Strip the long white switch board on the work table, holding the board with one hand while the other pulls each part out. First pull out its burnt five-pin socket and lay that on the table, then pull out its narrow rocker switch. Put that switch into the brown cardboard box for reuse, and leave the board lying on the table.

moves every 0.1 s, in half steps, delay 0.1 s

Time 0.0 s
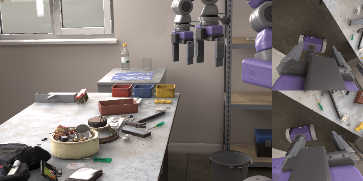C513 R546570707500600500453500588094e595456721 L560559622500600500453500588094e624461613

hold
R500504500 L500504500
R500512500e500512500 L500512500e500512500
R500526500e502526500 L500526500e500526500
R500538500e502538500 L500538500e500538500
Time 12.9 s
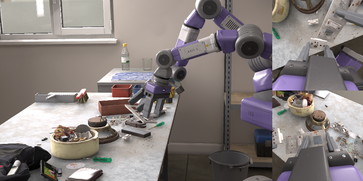C513 R493612686422555470451476584055e571512696 L510613652474596507568513572050e595541627

L500534448507468489500
L501548462505478492500
L500556474502488496500
L499558488
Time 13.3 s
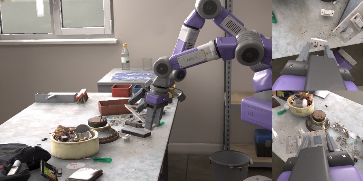C513 R493612686422555470451476584055e571512696 L510621641480598507551504586050e594547622

L500552496
L500540500
L500528500
L500518500
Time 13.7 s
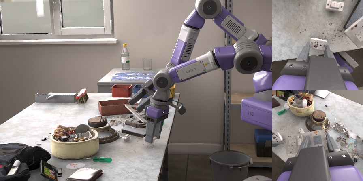C513 R493612686422555470451476584055e571512696 L510632639481598506550504587050e592553622

L500510500
L500504500
hold
hold
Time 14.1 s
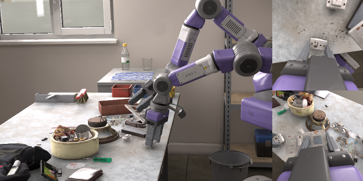C513 R493612686422555470451476584055e571512696 L510635639481598506550504587050e592555622

hold
L500500500502500500512
hold
hold
hold
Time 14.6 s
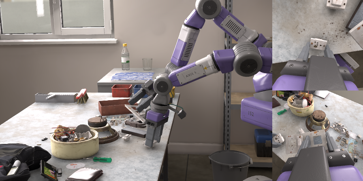C513 R493612686422555470451476584055e571512696 L510635639481598507550503587050e592555622

hold
R500500500
hold
hold
L498478500503504508520
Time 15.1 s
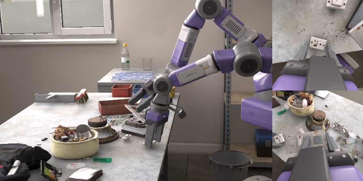C513 R493612686422555470451476584055e571512696 L510635639481598507550503587062e592555622

L496454502507510515500
L496434506514516521500
L497430512516520525500
L499438516516520527500
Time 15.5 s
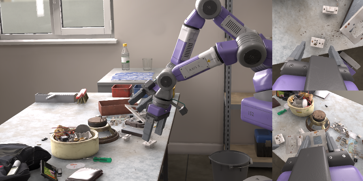C513 R493612686422555470451476584055e571512696 L510627640472595514555504583082e594544616

L502454522518520527500
L504470528518522527500
L506478532518522527500
L509482533518522527500
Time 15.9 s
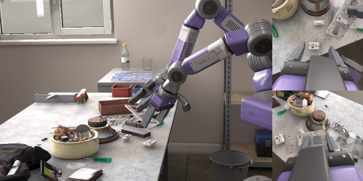C513 R493612686422555470451476584055e571512696 L510616644457585531566507575082e600535605

L507484534518520529500
L509488533516520529500
L511488533516522527500
L509490533518522527500
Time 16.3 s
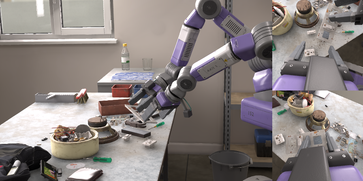C513 R493612686422555470451476584055e571512696 L512613653446568550576514563082e603540591

L504494532518520527500
L500504532514516523500
L495512533511512517500
L486524529
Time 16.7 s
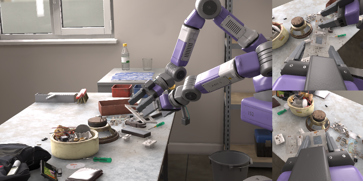C513 R493612686422555470451476584055e571512696 L513612659443553563581521555082e603551583

L480534524502502502500
L481530519
L487524511
L490514507
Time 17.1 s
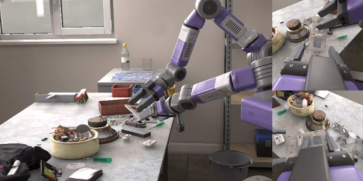C513 R493612686422555470451476584055e571512696 L509618664443549566582522553082e600562586

L494510504
hold
hold
L500500500
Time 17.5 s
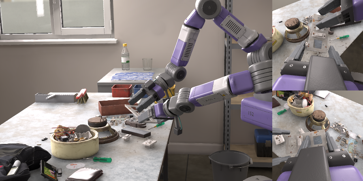C513 R493612686422555470451476584055e571512696 L508620665443549566582522553082e599564588

hold
L500500500500500500470
hold
hold
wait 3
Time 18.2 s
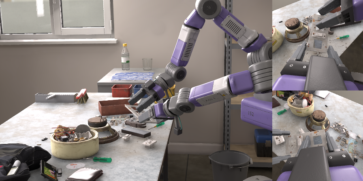C513 R493612686422555470451476584055e571512696 L508620665443549566581522554069e599564588

hold
hold
R500500500500500500510
R500500500500500500508
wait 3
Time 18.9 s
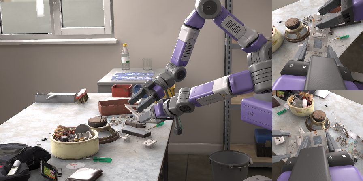C513 R493612686422555470451476584063e571512696 L508620665443549566582522554067e599564588

hold
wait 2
R504488500
R510476497500498500500
R513472493506494500500
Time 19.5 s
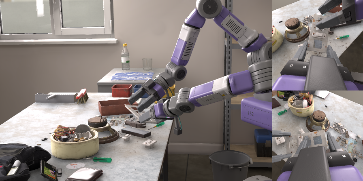C513 R494610686422555470451476584063e572511697 L508620665443550566582522553067e599564588

R513478489512490497500
R509488489520482494500
R507496491526476494500
R506500494528474494500
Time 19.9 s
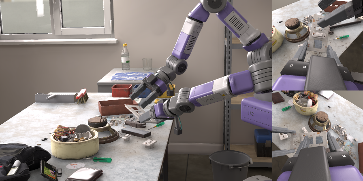C513 R496606684427560469442469575063e577506698 L508620665443549566582522554067e599564588

R506502494527476492500
R506504494527476492500
R508504493528474494500
R508504493528474494500
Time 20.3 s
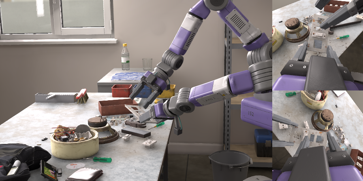C513 R497607683436571469428459556063e579505700 L508620665443550566582522553067e599564588

R508504493527474492500e505496508
R508504493527476492500
R506504494528476494500
R506504494528474494500
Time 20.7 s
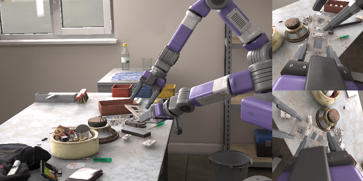C513 R499607681445580474417454532063e580504701 L508620665443550566582522554067e599564588

R506504494530474494500
R508504493529474492500
R508504495527474492500
R508504495527474492500
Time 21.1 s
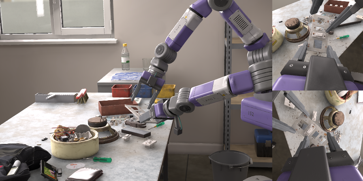C513 R500608680454587481411454505063e580504690 L508620665443549566582522554067e599564588

R506504496530474494500
R507502491530476494500
R509504489528476494500
R509504487528474494500
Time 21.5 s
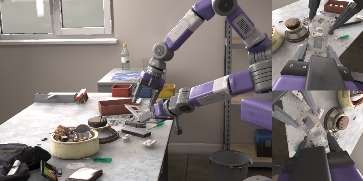C513 R502609679461592492411460479063e582507677 L508620665443550566582522554067e599564588

R509504485527474492500
R509504485527476492500
R507508485528476494500
R505518486522482494500
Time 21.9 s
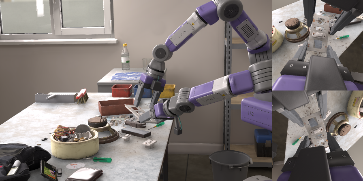C513 R504610676466594505415471456063e584511665 L508620665443550566582522554067e599564588

R503526484514488497500e501532458
R499530488506494500500
R498526494502498500500
R496520500
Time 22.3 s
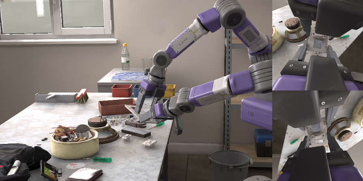C513 R504615673467594510418477447063e584517656 L508620665443549566582522554067e599564588

R496514500
hold
R498502500
hold
hold
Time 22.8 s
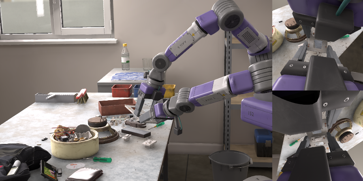C513 R503617673467594510418478447062e582519656 L508620665443550566582522554067e599564588

R500500500500500500471
hold
hold
hold
hold
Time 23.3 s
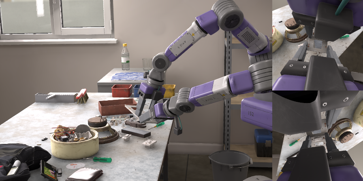C513 R503617673467594510418477447049e582519656 L508620665443550566582522553067e599564588

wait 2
R502500500504500502500
R502498500508502505500
R502496500511502507500
R502496500511502507500
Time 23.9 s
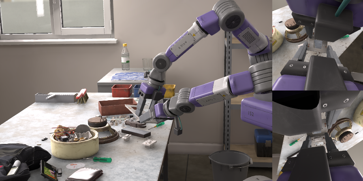C513 R503617673466593512418477447048e583519654 L508620665443549566582522553067e600565587

R500498500508502505500
R500500500
hold
hold
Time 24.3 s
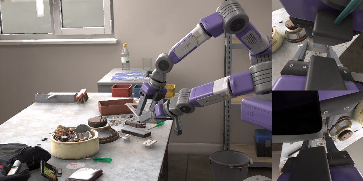C513 R504617673464592517418478447048e586521651 L508620665443549566581522554067e600565587

R502498500506500504500
R502498500508502505500
hold
R500500500504500504500
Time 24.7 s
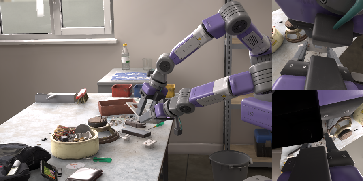C513 R504616673462590520418478447048e587522649 L508620665443549566581522553067e600565587

hold
R500500500502500502500
hold
hold
R500500500506500504500
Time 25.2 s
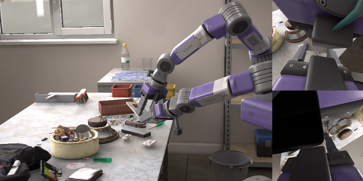C513 R504616673462590521418478447048e587522648 L508620665443549566581523554067e600565587

R500498500508502505500
R500498500506502506500
hold
hold
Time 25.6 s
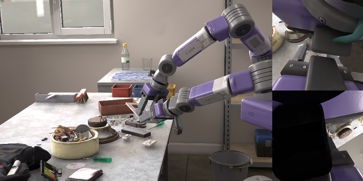C513 R504616673459588525419477447048e589524645 L508620665443549566582522553067e599564588

R502496500496498496500
R504488498489498493500
R508478497487498491500
R510470497489498493500
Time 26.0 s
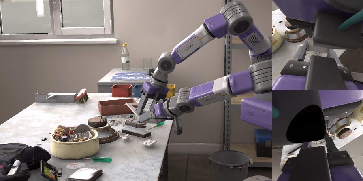C513 R504614673462590520418478447048e589522647 L508620665443549566581522554067e599564588

R505470512494506496500 L500500500
R498474532496516500500 L500500496
R492486551494526500500 L496502474500494494500
R491496561492534501500 L492504446497486488500
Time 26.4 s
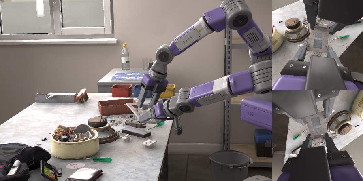C513 R505608677465592518414477454048e589517651 L508620664443550566581522554067e599564587

R489500567490536503500 L488504419494478480500
R491502569492536503500 L486506401494474476500
R491502571492538501500e468506527 L485506391494472476500
R489502569492538501500e466508529 L485508391494472474500
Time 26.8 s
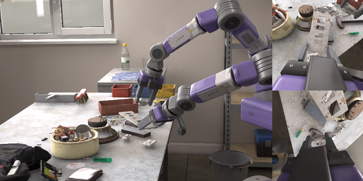C513 R503609691470593521406474480048e583519655 L505621646441560554574512566067e601556585

R489500571490536503500e468510529 L486506393494472474500
R491500571490536503500e468516527 L488508395494472476500
R491500569492536503500e468516529 L490514402494472476500
R489502569492536501500 L490524417494476478500
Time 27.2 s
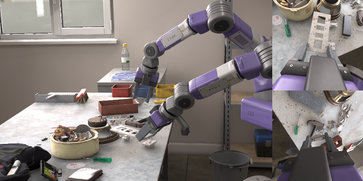C513 R501609706474594522404472508048e576521661 L503623623444573539560503580067e602550585

R489502567490536501500 L494544448495486488500
R491502567490536503500 L498560476498494496500
R491502569492536503500 L499552492
R491502569492536501500 L498532498
